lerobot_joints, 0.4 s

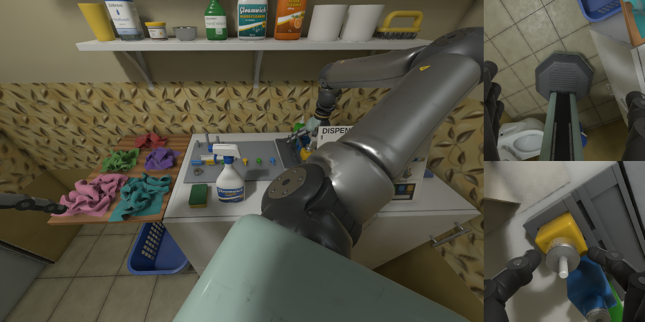R joints 44 131 -74 92 -65 28 56, 114 -748 954, 3 0 -100, 99 10 3, 47, tips 0 -34 144, 23 97 134, 0 31 146, -23 97 134. L joints 143 10 -117 96 -69 50 -98, 484 29 1132, 0 0 -100, 0 -100 0, 126, tips 0 76 145, 23 -74 147, 0 -74 147, -23 -74 147. Torso joints 675. Base. Head -61 42. Camera 93 -76 1408, 36 -64 -68, -87 -49 0
{"right_j1.pos": 43.6, "right_j2.pos": 130.7, "right_j3.pos": -74.5, "right_j4.pos": 91.5, "right_j5.pos": -64.6, "right_j6.pos": 28.4, "right_j7.pos": 56.1, "right_grip.pos": 37, "right_thumb_x.pos": 0.0, "right_thumb_y.pos": -33.7, "right_thumb_z.pos": 144.4, "right_index_x.pos": 23.0, "right_index_y.pos": 96.7, "right_index_z.pos": 133.9, "right_middle_x.pos": 0.0, "right_middle_y.pos": 31.2, "right_middle_z.pos": 146.3, "right_ring_x.pos": -23.0, "right_ring_y.pos": 97.2, "right_ring_z.pos": 133.7, "left_j1.pos": 142.6, "left_j2.pos": 10.2, "left_j3.pos": -117.3, "left_j4.pos": 95.8, "left_j5.pos": -69.0, "left_j6.pos": 49.7, "left_j7.pos": -97.8, "left_grip.pos": 100, "left_thumb_x.pos": 0.0, "left_thumb_y.pos": 75.7, "left_thumb_z.pos": 144.9, "left_index_x.pos": 23.0, "left_index_y.pos": -74.0, "left_index_z.pos": 146.6, "left_middle_x.pos": 0.0, "left_middle_y.pos": -74.0, "left_middle_z.pos": 146.6, "left_ring_x.pos": -23.0, "left_ring_y.pos": -74.0, "left_ring_z.pos": 146.6, "t1.pos": 674.9, "forward.pos": 0.0, "left.pos": 0.0, "turn_left.pos": 0.0, "pan.pos": -60.5, "tilt.pos": 42.4}

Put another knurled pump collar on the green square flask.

{"right_j1.pos": 40.5, "right_j2.pos": 132.5, "right_j3.pos": -69.3, "right_j4.pos": 90.5, "right_j5.pos": -67.3, "right_j6.pos": 30.4, "right_j7.pos": 55.1, "right_grip.pos": 38, "right_thumb_x.pos": 0.0, "right_thumb_y.pos": -33.6, "right_thumb_z.pos": 144.4, "right_index_x.pos": 23.0, "right_index_y.pos": 101.6, "right_index_z.pos": 129.6, "right_middle_x.pos": 0.0, "right_middle_y.pos": 31.9, "right_middle_z.pos": 146.2, "right_ring_x.pos": -23.0, "right_ring_y.pos": 101.9, "right_ring_z.pos": 129.5, "left_j1.pos": 142.6, "left_j2.pos": 10.2, "left_j3.pos": -117.3, "left_j4.pos": 95.7, "left_j5.pos": -69.0, "left_j6.pos": 49.7, "left_j7.pos": -97.8, "left_grip.pos": 100, "left_thumb_x.pos": 0.0, "left_thumb_y.pos": 75.7, "left_thumb_z.pos": 144.9, "left_index_x.pos": 23.0, "left_index_y.pos": -74.0, "left_index_z.pos": 146.6, "left_middle_x.pos": 0.0, "left_middle_y.pos": -74.0, "left_middle_z.pos": 146.6, "left_ring_x.pos": -23.0, "left_ring_y.pos": -74.0, "left_ring_z.pos": 146.6, "t1.pos": 674.9, "forward.pos": -0.1, "left.pos": 0.0, "turn_left.pos": 0.0, "pan.pos": -60.5, "tilt.pos": 42.4}
